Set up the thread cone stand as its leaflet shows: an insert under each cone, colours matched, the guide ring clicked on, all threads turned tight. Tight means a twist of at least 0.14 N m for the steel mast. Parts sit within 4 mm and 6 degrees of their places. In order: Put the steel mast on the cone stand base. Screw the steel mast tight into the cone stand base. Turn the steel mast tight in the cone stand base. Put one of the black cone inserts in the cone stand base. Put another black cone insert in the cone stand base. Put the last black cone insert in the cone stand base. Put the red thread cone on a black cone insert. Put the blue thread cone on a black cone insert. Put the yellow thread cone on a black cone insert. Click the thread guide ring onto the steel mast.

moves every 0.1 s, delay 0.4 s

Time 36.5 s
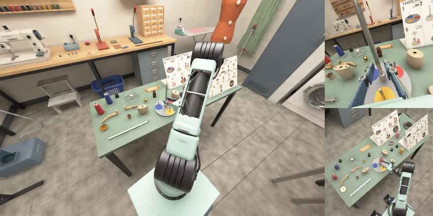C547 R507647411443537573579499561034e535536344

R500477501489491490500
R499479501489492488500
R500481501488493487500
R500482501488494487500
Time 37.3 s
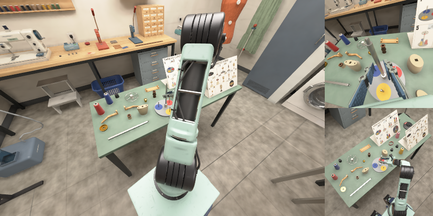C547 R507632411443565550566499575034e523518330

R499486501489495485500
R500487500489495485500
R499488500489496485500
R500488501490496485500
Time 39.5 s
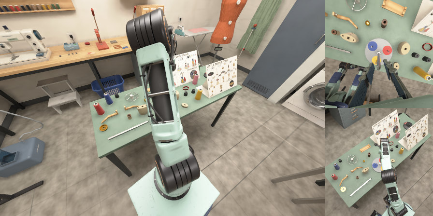C547 R505613412500600500548500588032e491518329

R500500499500503500500
R500500499500521500500
R500500500500540500500
R500500500500549499500
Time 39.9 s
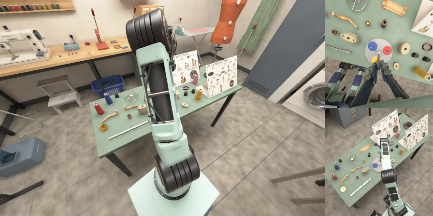C547 R505613412500600500548499588012e491518329

R500500500500550499500
R500500500500550499500
R500500500500548499500
R501500500500529499500
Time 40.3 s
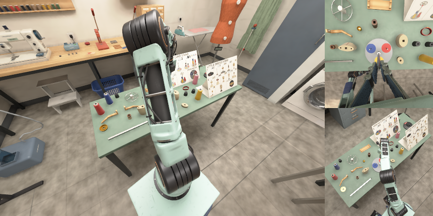C547 R505613412500600500579500562012e489518329

R501500500500509499500
hold
hold
R501500500500499499522
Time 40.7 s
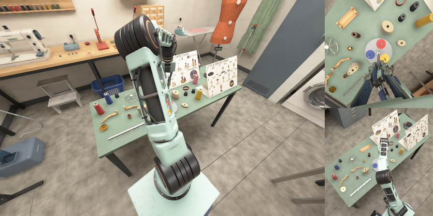C547 R505613412500600500600500496012e484521330

R501500500500495499500
R501500500500478500500
R501500500500460500500
R501500500500451500500
R500500500500449500500
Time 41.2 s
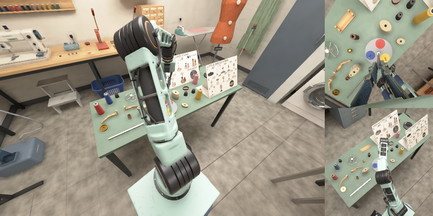C547 R505613412500600500600500494012e483521330

R500500500500448500500
R499500500500448500500
R499500500500448501500
R500500500500449501500
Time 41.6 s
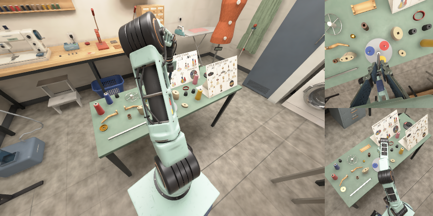C547 R505613412500600500581500559025e488519329

R500500500500448500500
R500500500500448500500
R500500500499449500500
R500500500499449500500
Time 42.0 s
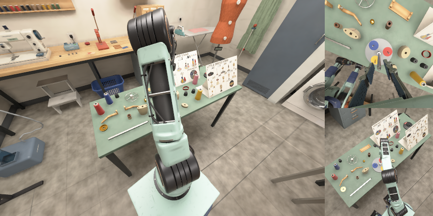C547 R505613412500600501515499599034e494517329

R500500500500449501500
R500500500500449501500
R500500500500448500500
R500500500500448500500
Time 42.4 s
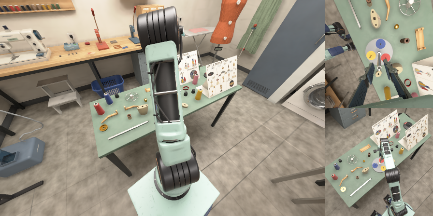C547 R505613412501600500449500586034e497516329

R500500500499449500500
R500500500499449500500
R500500500500448501500
R500500500500448501500
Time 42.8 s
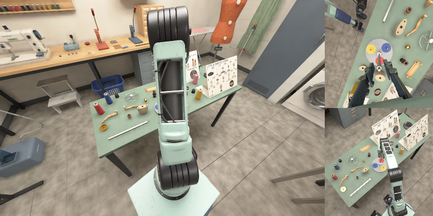C547 R505613412500600501403500525034e502515328

R500500500500449500500
R499501500500449500500
R500500500499448500500
R501500500499449500500
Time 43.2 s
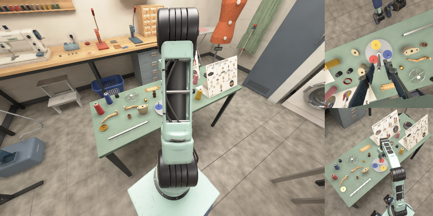C547 R505613412500600500414500449034e507515329

R500500500500449501500
R500500500500449501500
R500500500500449500500
R499500500500449500500
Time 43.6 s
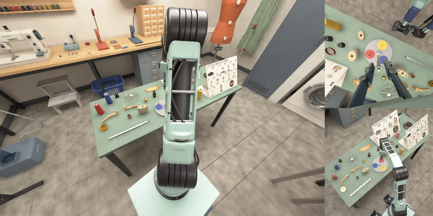C547 R505613412500600499475499403034e511515329

R500500500500449500500
R501500500500450500500
R500500500500448501500
R500500500499453501466
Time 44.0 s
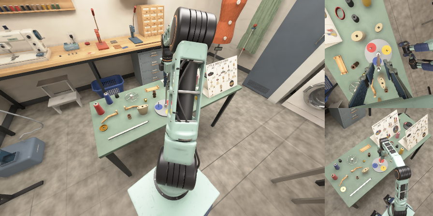C547 R505613412500600500551499414034e516516329

R500500500500472500500
R500500500500494500500
R499500500500520500500
R500500500500540500500
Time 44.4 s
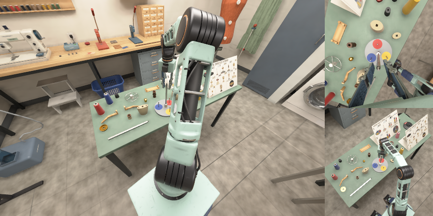C547 R505613412500600500598500481034e521517330

R501500500500550500500
R501500500500551499500
R501500500500551499500
R501500500500551499500
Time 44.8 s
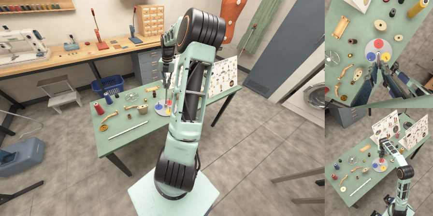C547 R505613412500600500595500468013e521517330

R501500499500552499500
R502500499500552499500
R502500499500551499500
R502500499500551499500
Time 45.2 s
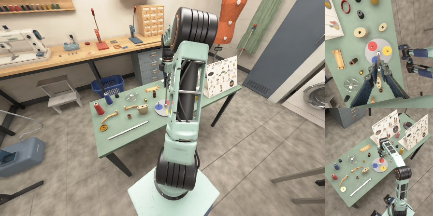C547 R505613412500600500546500411012e516516329

R502500499500552499500
R502500498499552499500
R501500498499551499500
R501500498499551499500
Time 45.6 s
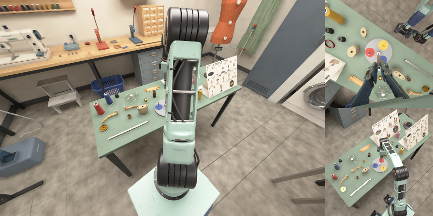C547 R505613412499600500470500405012e512515329

R501500498500552499500
R501500498500552499500
R501500498500552500500
R501500498499552500500
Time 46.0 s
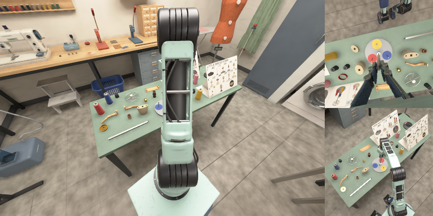C547 R505613413500600500411500454012e507515329

R500500498499551500500
R500500498500551500500
R500500498500552499500
R500500498500551499500
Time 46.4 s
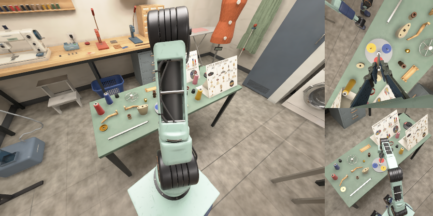C547 R505613413500600501408499540012e501516329

R500500498500551500500
R500500499500552500500
R500500499500551500500
R500500499500551500500
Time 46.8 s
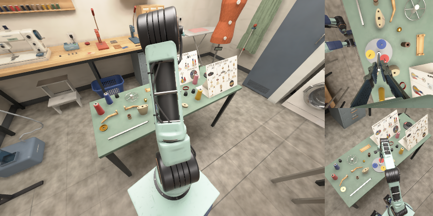C547 R505613412500600501453499588012e497516329

R500500499500551499500e491503501
R500500499500552499500
R500500500500551499500
R500500500500551499500
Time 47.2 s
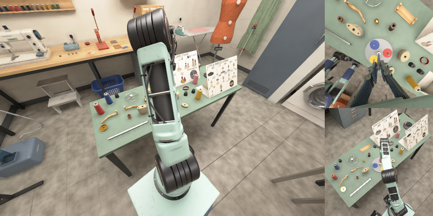C547 R505613412500600501529499596012e492517329

R500500500500551499500
R500500500500548499500
R501500500500530499500
hold
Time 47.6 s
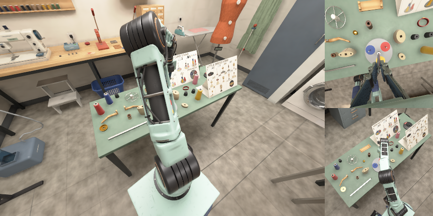C547 R505613412500600500588500547012e488519330

hold
hold
R501500500500499499522
R501500500500495499500
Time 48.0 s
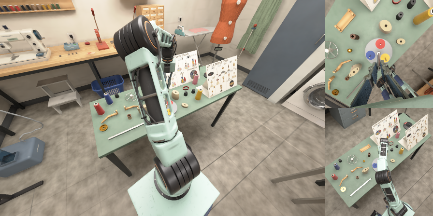C547 R505613412500600500600500493012e483521330

R500500500500478500500
R499500500500460500500
R500500500500451500500
R500500500500449500500
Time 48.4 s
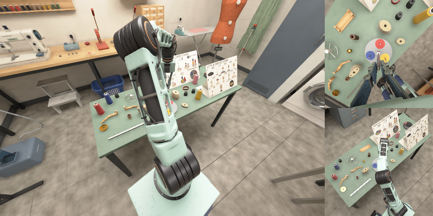C547 R505613412500600500600499494019e483521330

R500500500500448500500
R500500500500449501500
R500499500499449501500
R500500500500448500500
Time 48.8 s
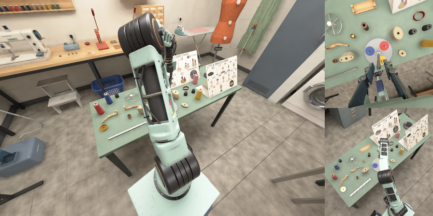C547 R505613412501600500586499552034e486519330

R500500500500448500500
R500500500500448500500
R500500500499448501500
R500500499499449501500
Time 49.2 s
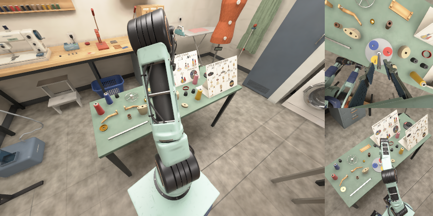C547 R505613412500600500525500597034e492517329

R500500500500449500500
R500500500500450500500
R500500500500448500500
R500500500500448501500
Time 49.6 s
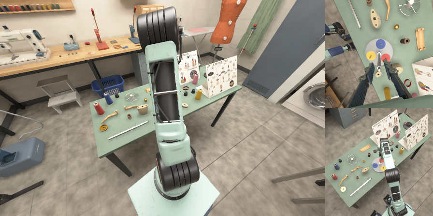C547 R505613412500600500440500580034e498516329

R500500500499448501500
R500500500499448500500
R500500500500449500500
R500500500500449501500
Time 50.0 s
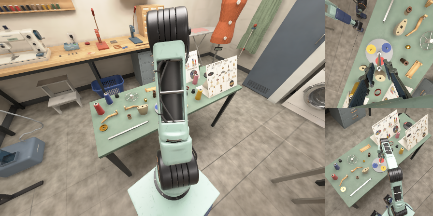C547 R505613412500600501403500525034e502515329

R500500500500449501500
R500500500500448500500
R500500500500448500500
R500500500500449500500
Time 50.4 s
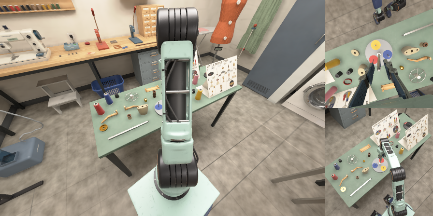C547 R505613412500600500414500450034e507515329

R500500500500448500500
R500500500500449500500
R500500500499449500500
R500500500499448500500
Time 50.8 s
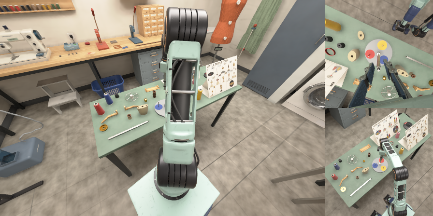C547 R505613412500600500474500403034e511515329

R500500500500449501500
R500500500500450501500
R500500500500449500500
R500501500500452500466
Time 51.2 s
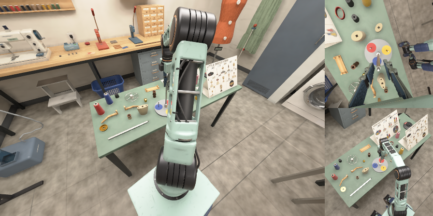C547 R505613412501600499551499414034e515516329

R500500500500472500500
R500500500500495500500
R499500500500520500500
R501500500500540500500
